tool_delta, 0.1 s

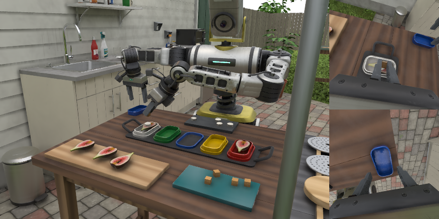R -124 340 1198, 11 98 18, -85 0 53, 70. L -63 320 950, -55 78 30, 47 0 88, 14. Base. Camera 407, 0 31 95, 100 0 0

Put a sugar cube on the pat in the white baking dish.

R501500504 L498500502500500500497
